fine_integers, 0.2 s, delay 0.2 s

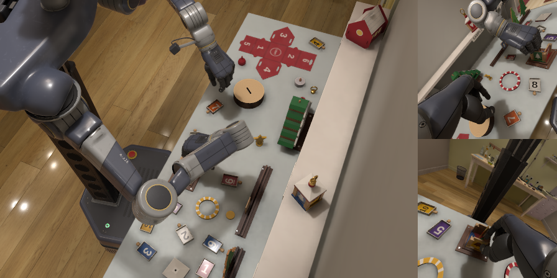R 344 -106 71, -13 -16 -98, -95 30 7, 5, tips 15 32 124, 15 61 126, 6 44 74, -10 40 66, -22 39 59. L 374 147 153, 0 0 -100, -80 60 0, 8, tips 15 -30 124, 16 -63 125, 7 -44 75, -10 -41 66, -22 -39 60. Base. Camera 566 -665 1208, -14 49 -86, 98 21 -4
34427,-10649,7136,17457,-23674,793,506,1539,3245,12416,1539,6125,12577,648,4378,7435,-973,4032,6599,-2166,3929,5940,37410,14655,15260,14051,-28096,-31,799,1484,-3049,12419,1565,-6309,12525,662,-4387,7460,-967,-4071,6567,-2171,-3927,5954,0,0,0

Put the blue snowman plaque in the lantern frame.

34937,-10972,10938,16205,-24482,484,775,1539,3045,12416,1539,6325,12477,646,4380,7449,-973,4032,6610,-2148,3931,5947,37404,14661,15262,14054,-28099,-33,753,1491,-3094,12392,1559,-6322,12525,660,-4385,7469,-967,-4070,6574,-2155,-3929,5964,-1,1,0
